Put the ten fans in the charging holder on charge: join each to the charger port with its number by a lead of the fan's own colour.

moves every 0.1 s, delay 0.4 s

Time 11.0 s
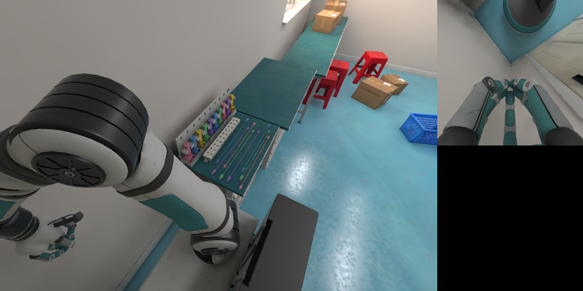C550 R383658282500600500451500413010t500487647i512496647m508510647r492510647l488496647e468538285 E439550

hold
R506500514500506500500
R512502528501514499500
R518503543502521498500
R521504552502525498500
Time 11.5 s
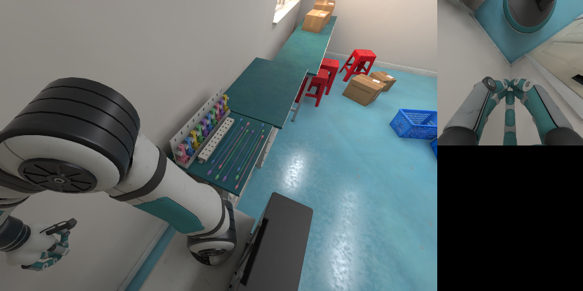C550 R382658279500600500453500412010t500487647i512496647m508510647r492510647l488496647e466538285 E438550

R522505556502528499500
R522504556503529499500
R523504555503529499500
R522504555503529499500
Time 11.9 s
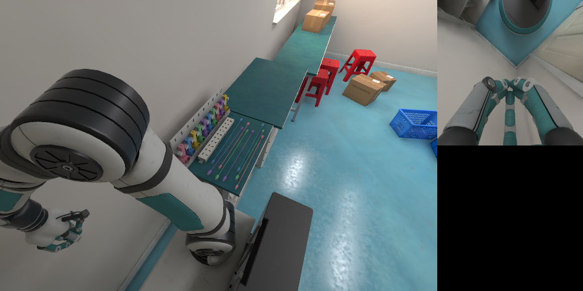C550 R387659293502600501433502426010t500487647i512496647m508511647r492511647l488496647e468537288 E438550

R522505556503529499500
R522505556504529499500
R522505556504529499500
R523504556504529500500
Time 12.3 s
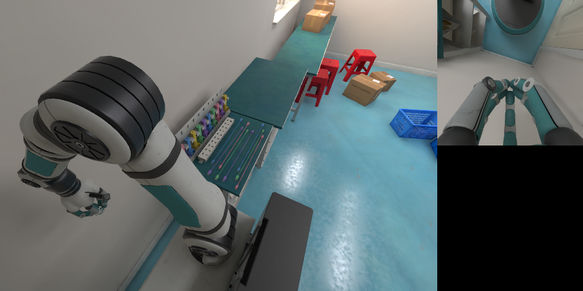C550 R397661317505600503408505462010t500487647i512496647m508511647r492511647l488496647e471536293 E438550

R523504556504529500500
R522504556504529501500
R522505556504528501500
R522505556505527501500
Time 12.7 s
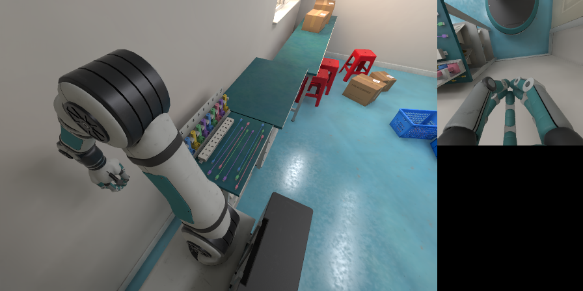C550 R406664342507600504400507506010t500487647i512496647m508511647r492511647l488496647e471537300 E438550

R522505556505527501500
R522505556505526501500
R522504556506525502500
R522504555506525502500
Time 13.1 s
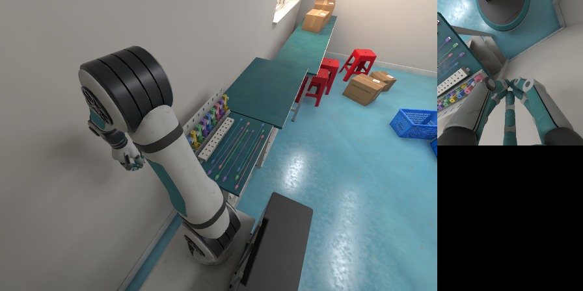C550 R415666366508600505412505548010t500487647i512496647m508511647r492511647l488496647e470539309 E438550

R522504555506524502500
R521505555507524502500
R521505555508524503500
R521505553507522503500
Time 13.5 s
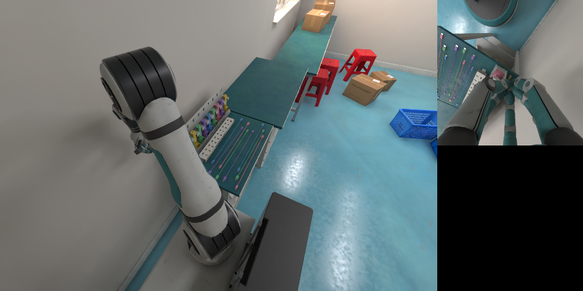C550 R425669391509599509438498578010t500487647i512496647m508511647r492511647l488496647e470544321 E438550

R517503542506517503500
R511502528505511502500
R505500514503505501500
hold
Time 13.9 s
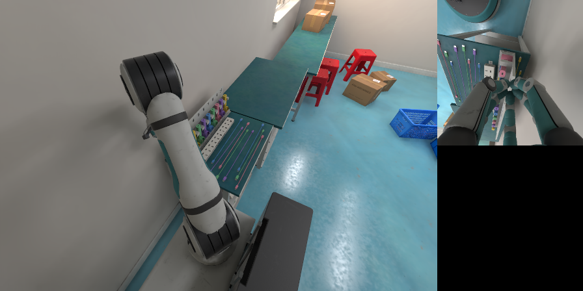C550 R434671415509599514470489595010t500487647i512496647m508511647r492511647l488496647e470550332 E438550

R500498499501500500500
hold
hold
hold
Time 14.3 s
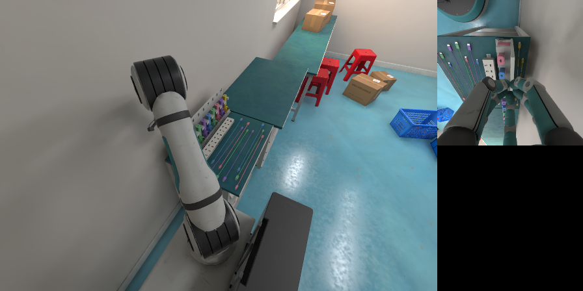C550 R438672426509598518485484598010t500487647i512496647m508511647r492511647l488496647e471555339 E438550

hold
hold
R500498498
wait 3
R493507492500498499500
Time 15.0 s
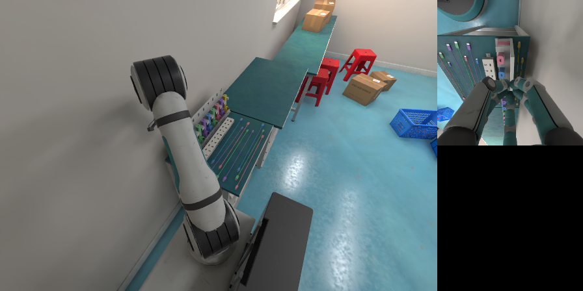C550 R438672426509598518485483597010t500487647i512496647m508511647r492511647l488496647e471555339 E438550

R484515484500496498500
R476523476500494497500
R471528471501492496500
R469530469501491496500
R469530469501490497500
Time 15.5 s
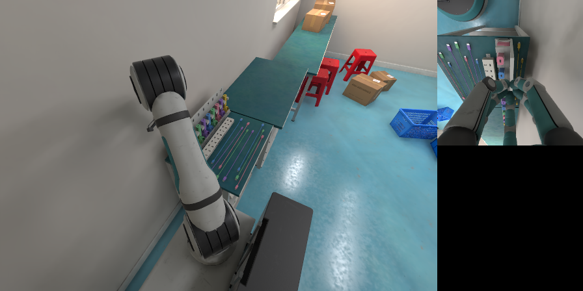C550 R437673425510598518483483597010t500487647i512496647m508511647r492511647l488496647e470555338 E438550

R471533471501490498500
R473536474501491498500
R477541481501493498500
R482546489500494499500
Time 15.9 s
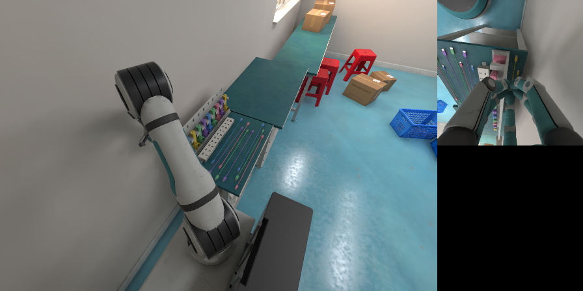C550 R425685414513597520472484595010t500487647i512496647m508511647r492511647l488496647e462558337 E438550

R491550498
R498550506500498500500
R503549514
R508546520
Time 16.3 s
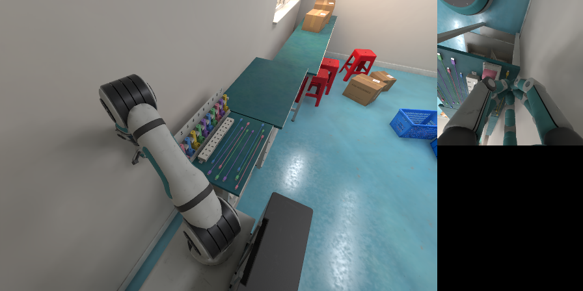C550 R413702403514596524458484590010t500487647i512496647m508511647r492511647l488496647e451566338 E438550

R514539528
R519531536
R523521542501500501500
R525512545
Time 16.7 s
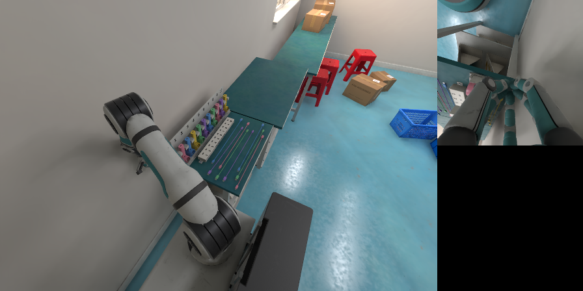C550 R410724405515596524455485588010t500487647i512496647m508511647r492511647l488496647e444583345 E438550

R526505547
R525502545
R520500535501500501500
R514500524
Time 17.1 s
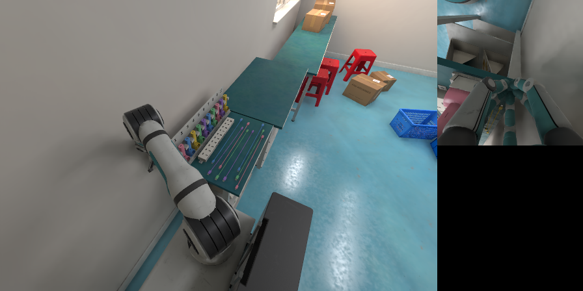C550 R418739420514596524455485588010t500487647i512496647m508511647r492511647l488496647e447598354 E438550

R507505512
R502511502
R500511498
R500507499
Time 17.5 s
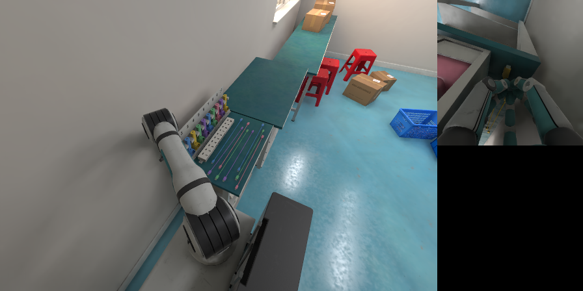C550 R428741439513596524455484588010t500487647i512496647m508511647r492511647l488496647e455607362 E438550

R499504497
R498501495t500501500
R496501491
R494501487
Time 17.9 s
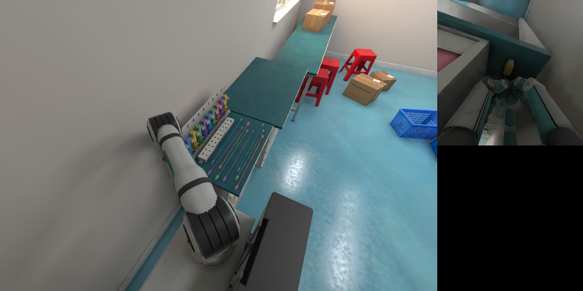C550 R429745442513596524455484588010t500487647i512496647m508511647r492511647l488496647e456613363 E438550

R493501484
R493501482t500499501
R492501482i501498501
R492501482t500498501
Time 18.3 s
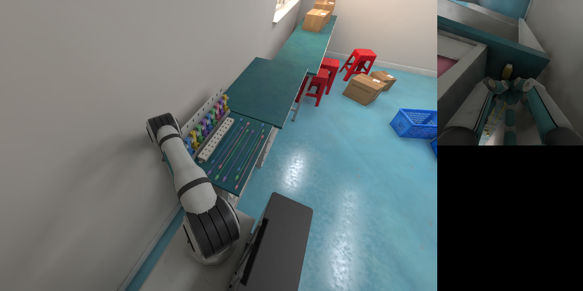C550 R428746441513596524455484588009t500489646i511497646m507511647r492511647l488497647e455613363 E438550

R493501483
R494501485
R496501488t500497501
R497500492
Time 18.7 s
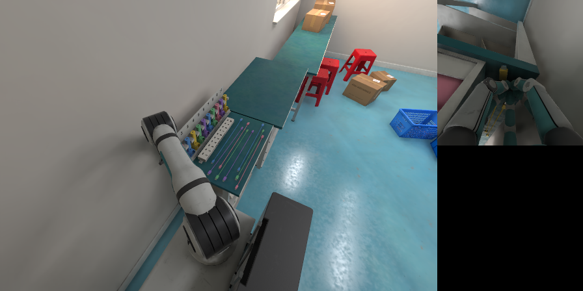C550 R425746435513596525455483588009t500489646i511497646m507511647r492511647l488497647e452610361 E438550

R500497496
R502494499
R502487500t500501500
R500483499i500501500
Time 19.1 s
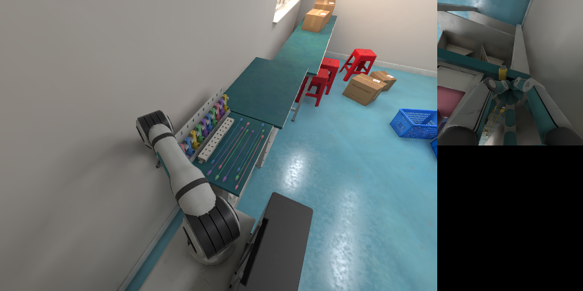C550 R422746429513596525455483588009t500489646i511497646m507511647r492511647l488497647e450607359 E438550

R500488499
hold
hold
hold
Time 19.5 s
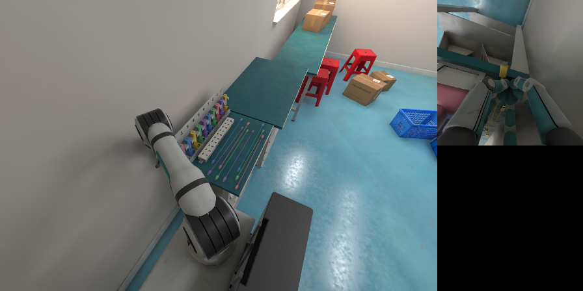C550 R422743428513596524455484588010t500486647i512496647m508511647r492511647l488496647e450604358 E438550

hold
R493496486
R486493472501500499500t500499500i501499500m500501500r500501500l499500500
R485493463504502496500t500496500i504498500m502503500r498503500l496499500
R487496461508504492500t500492500i507497500m504506500r496506500l492497500
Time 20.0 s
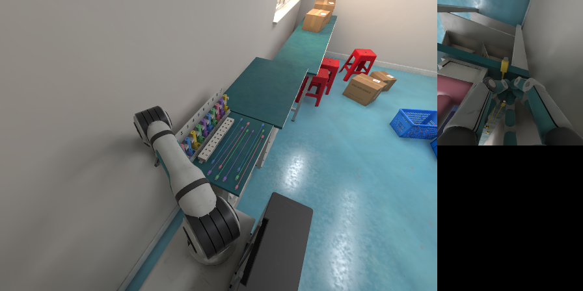C550 R422740428513596524455484588010t500487647i512496647m508511647r492511647l488496647e450602358 E438550

R493499468513505490500t500491500i509497500m505507500r495507500l491497500
R500501478517504489500
R504503483520502491500i504499500
R504505485523501493500
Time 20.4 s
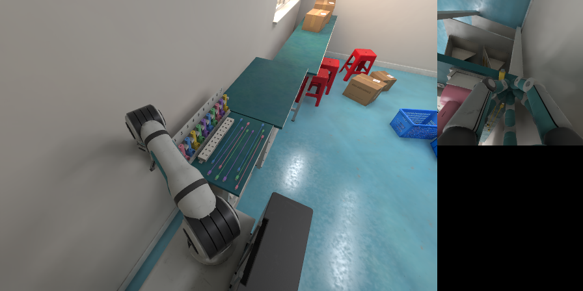C550 R417739419516595527456483588012t500486647i513496647m508511647r492511647l487496647e445598353 E438550

R505505487524498497500
R506505489525495501500
R508509494527493502500
R509515501532490501500
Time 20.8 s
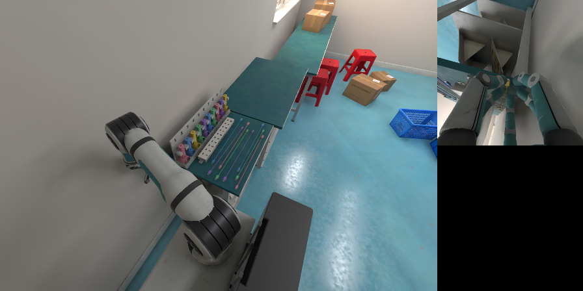C550 R417739408531583547457468584028t500477647i521493647m513518647r487518647l479493647e435599344 E438550

R508517508533489500500
R507516511529491500500
R507512515520494499500
R507508520509498499500
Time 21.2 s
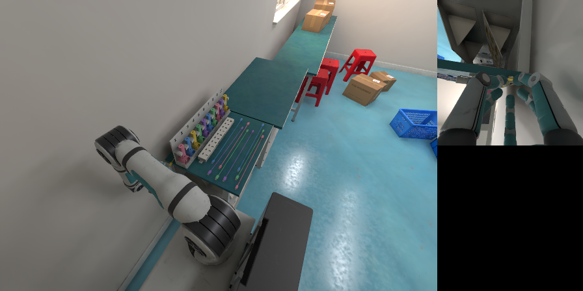C550 R419741405529559576452440564029t500477647i522493647m513518647r487518647l478493647e428608338 E438550

R506504520503500500500
R505503516
R503502511t500505500i496501500m498497500r502497500l504501500
R502501506t500506500i495502500m497496500r503495500l505502500
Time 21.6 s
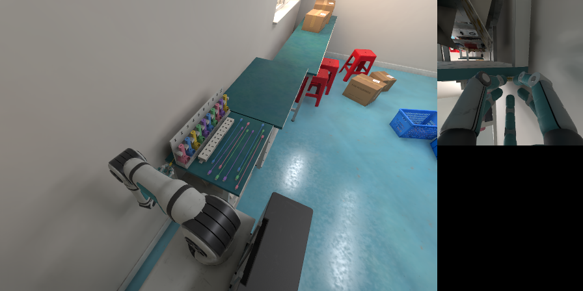C550 R421747410517523596445422529029t500477647i522493647m513518647r487518647l478493647e428633338 E438550

R502500503t500506500i494502500m497495500l505502500
Rt500506500i494502500m497495500r503495500l506502500
Rt500506500i494502500m497495500r503495500l506502500
Rt500506499i494502499m496495499r504495499l506502499
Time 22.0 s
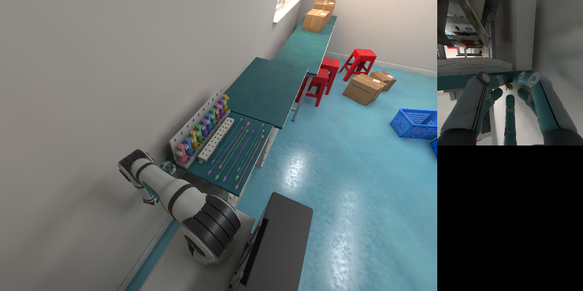C550 R423749417517520596445421527028t500478647i521493647m513518647r487518647l479493647e431637341 E438550

Rt500506499i494502499m496495499r504495499l506502499
Rt500501499m499499499r504495499l502500499
R500498499t500503498i495501497m497495497r502497498l506501497
R500497498t500510494i487504491m492488491r507490492l514504491
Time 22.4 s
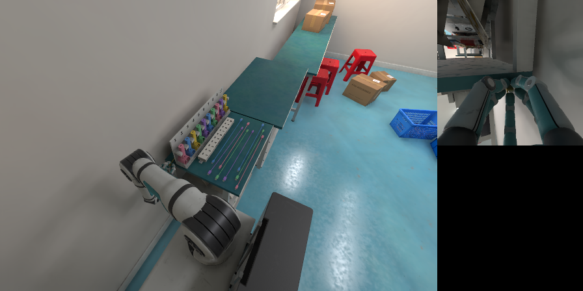C550 R423749418517521596445421527014t500486647i514495647m509512647r491512647l485495647e432637342 E438550

R499495495t500516491i480507486m487482486r512484486l521507486
R497492493t500512493i484505490m490486490r509488490l517506489
R497492493i485505491
R499495497
